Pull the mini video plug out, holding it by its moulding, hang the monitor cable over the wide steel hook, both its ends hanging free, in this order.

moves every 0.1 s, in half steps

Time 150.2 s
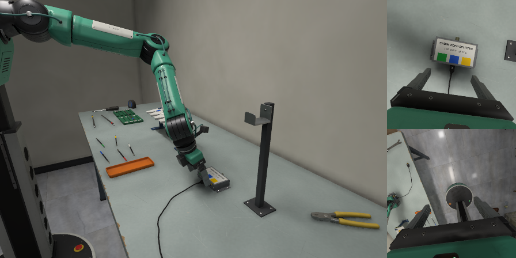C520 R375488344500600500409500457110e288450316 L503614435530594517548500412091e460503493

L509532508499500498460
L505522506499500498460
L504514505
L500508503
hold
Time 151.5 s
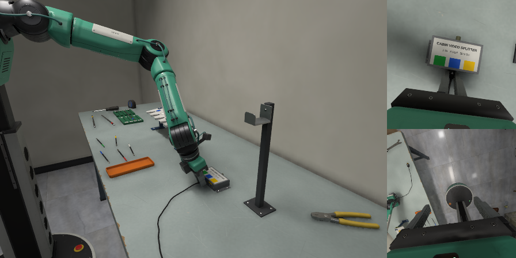C520 R375488344500600500409500457110e288450316 L505621436530594516548500412013e459508492

L485496494
L474496488
L466490481500502500500
L468468477507510496500
R494498499 L488446479515516490500
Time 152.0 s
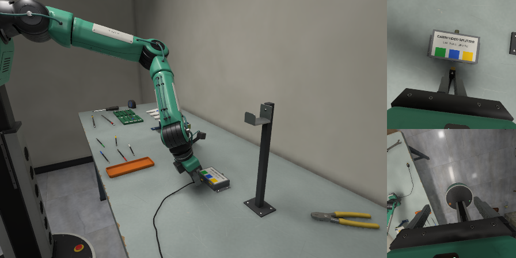C520 R375487344500600500409500458110e288450316 L501616433533592518544502410013e460507492

L509432482518522488500
L524428488521526488500
L528426490523526487500
R494498502 L525424490521526485500
R493498501 L525424490521526485500
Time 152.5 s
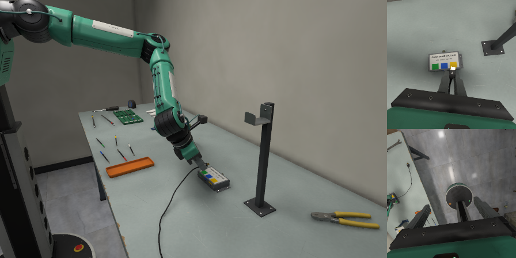C520 R375488344499600500410499457110e289450316 L507598429549583525523516404013e461502492

L525426490523526487500
L525428490523526487500
L525428490521526485500
L522428489521528485500
L522428489521528485500
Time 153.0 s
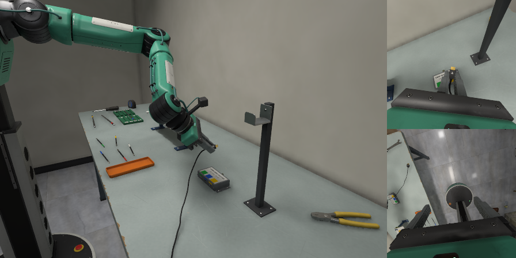C520 R375488344499600500409499457110e289450316 L514579426566570526502533406013e462497492

L524428488521526485500
L524430488523526487500
L524430488523526487500
L524428488521526485500
L523428487521526485500
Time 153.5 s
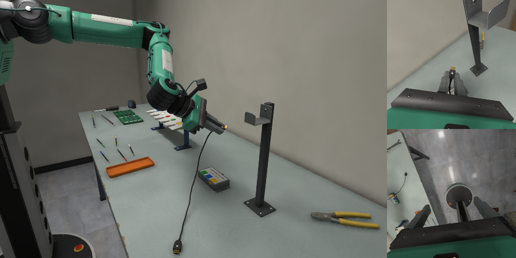C520 R375488344499600500409500457110e289450316 L521563423579558522487551415013e462491494

L523426487521526485500
L523426487521526485500
L523426487521528485500
L524424485523528487500
L524424485523526487500
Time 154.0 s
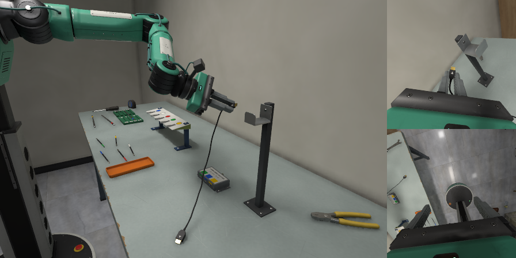C520 R375488344499600500409500457110e289450316 L528542418590542509474571434013e462484498

L524424485520526486500
L521426485520524486500
L514442489515520490500
L508460494509512492500
L503478497505506496500
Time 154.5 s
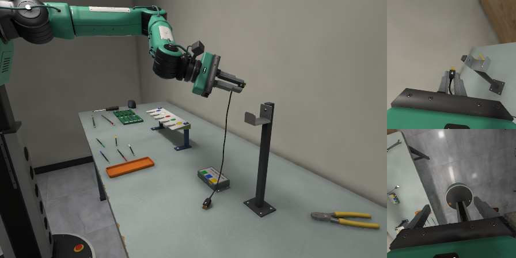C520 R375488344500600500409500457110e289450316 L533528415595533499471581449013e460477501

hold
hold
hold
hold
hold
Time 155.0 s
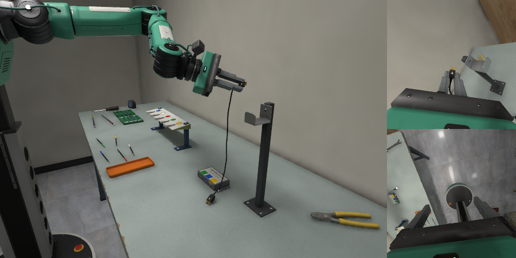C520 R375488344499600500409500457110e289450316 L533528415595533498471581449013e460477501

L502498490506500501500
L509498477511500501500
L521498457523500502500
L531498441531498503500e519584432
L537498431535498502500
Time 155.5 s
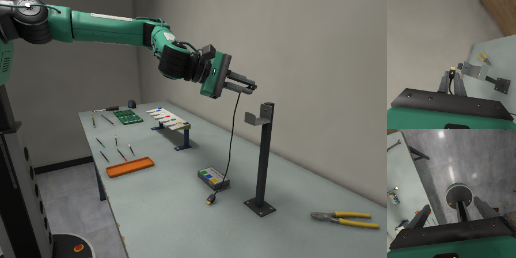C520 R375488344500600500409500457110e289450316 L539528404594534505470589465013e463489493

L535498430537500501500
L531502433538500502500
L529506440538500502500
L525516448538500505500
L521526457538502505500
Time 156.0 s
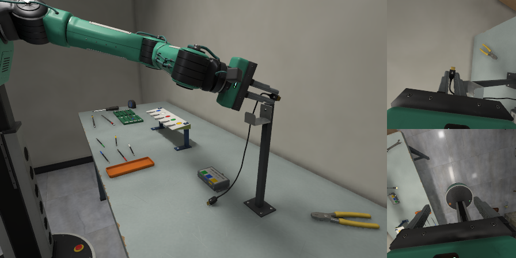C520 R375488344500600500409500457110e288450316 L549531388593534517466594497013e465505469

L516536466538502505500
L512546474538502508500
L506554482538504508500
L502562490536504509500e492518452
L497570500536504509500
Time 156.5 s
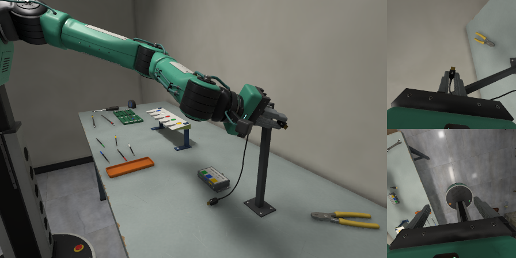C520 R375488344500600500409500457110e289450316 L552546383591533526460587530013e464511454

L495574504536504512500
L492578506536506512500
L492578509536506512500
L490578510536506512500
L489578512535504515500
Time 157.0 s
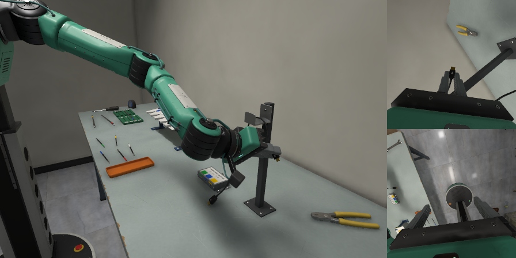C520 R375488344500600500409500457110e289450316 L551568384589533532454567558013e460518446

L489578515535506515500
L487576519533506515500
L485576523533506515500
L485574523534508516500
L485572523534508516500
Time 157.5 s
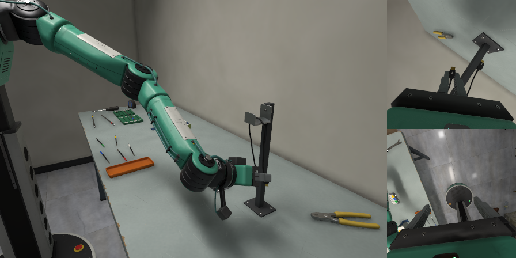C520 R375488344500600500409500457110e289450316 L548589389586534538451538579013e455526439

L484568521531506516500
L486552517525504511500
L490532510515504506500
L494514508508502504500
hold
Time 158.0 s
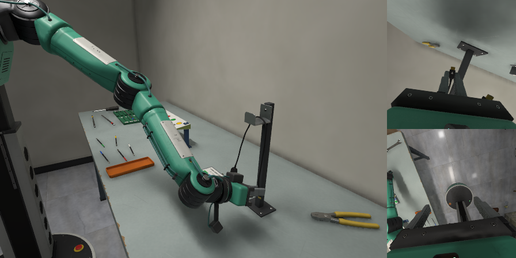C520 R375488344500600500409500457110e289450316 L546600393585533540452520585013e451531433

hold
hold
hold
hold
L496494501
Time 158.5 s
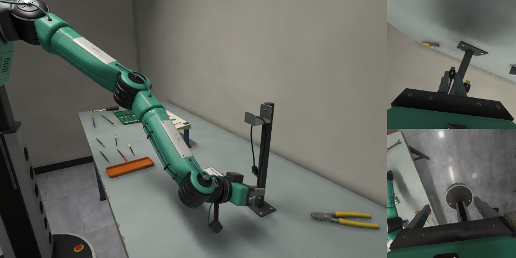C520 R375488344500600500409500457110e289450316 L546600393585534540452521585013e451531433

hold
hold
hold
hold
hold
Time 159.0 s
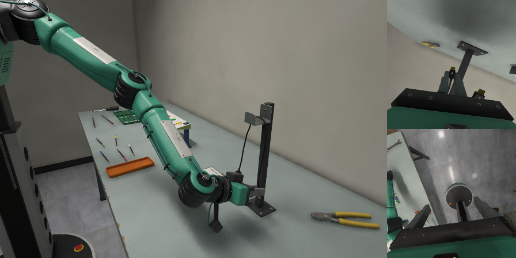C520 R375488344500600500409500457110e289450316 L546600392585534540452521585013e451531434

hold
hold
hold
hold
hold
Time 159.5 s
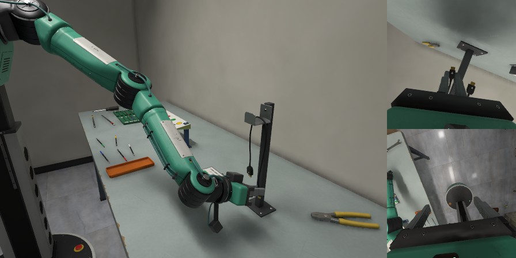C520 R375488344500600500409500457110e289450316 L546600392585534540452521585013e451531434

hold
hold
hold
hold
hold
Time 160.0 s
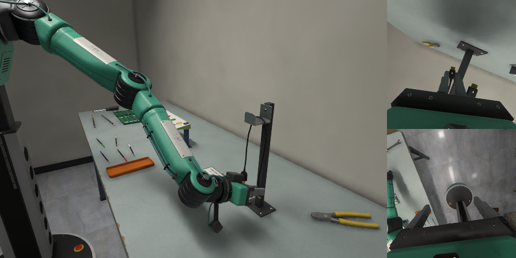C520 R375488344500600500409500457110e289450316 L546600392585534540452521585013e451531434

hold
hold
hold
hold
hold
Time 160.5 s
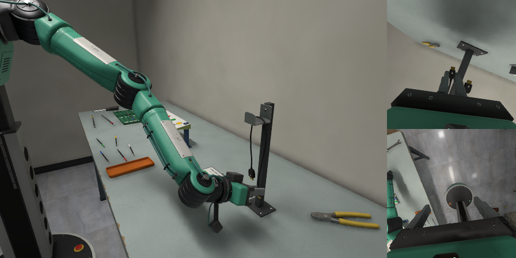C520 R375488344500600500409500457110e289450316 L546600392585534540452521585013e451531434

hold
hold
hold
hold
hold
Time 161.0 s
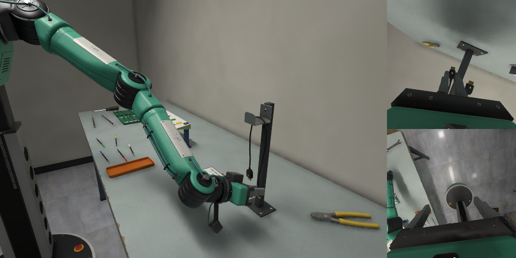C520 R375488344500600500409500457110e289450316 L546600392585534540452521585013e451531434

L496496501499500498537
hold
hold
hold
L494494502
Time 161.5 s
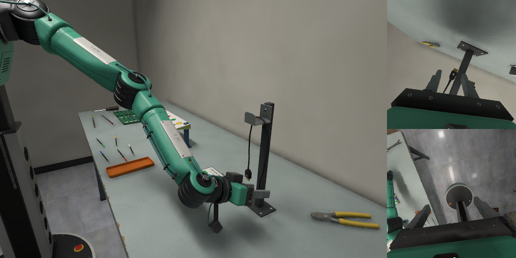C520 R375488344500600500409500457110e289450316 L546600392585533540452521585050e451531434

L485490497
L468484490e507490505
L444476476
L426468467
L414466462
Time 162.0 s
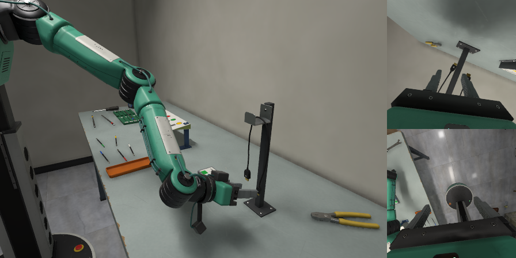C520 R375488344499600500409500457110e289450316 L533595387585533540452521585050e453529438

L420466465
L440474474
L462482485
L481490492
hold
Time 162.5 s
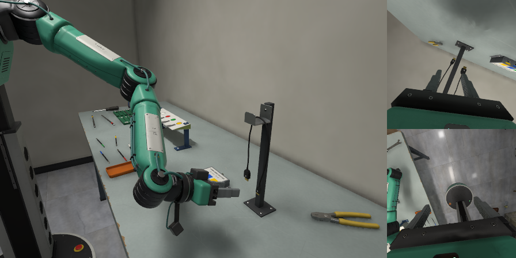C520 R375488344499600500409500457110e289450316 L522590381585533540452521585050e454528440

hold
hold
hold
hold
hold
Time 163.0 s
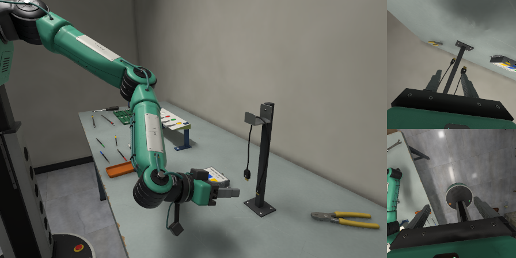C520 R375488344500600500409500457110e289450316 L522590381585533540452521585050e454528440

hold
hold
hold
hold
hold
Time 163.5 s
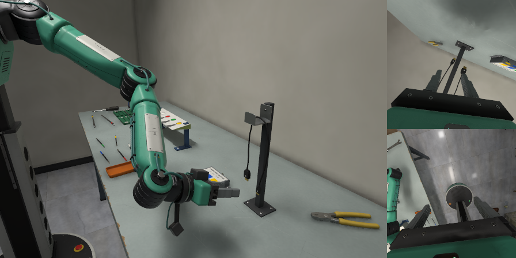C520 R375488344500600500409500457110e289450316 L522590381585533540452521585050e454528440

done
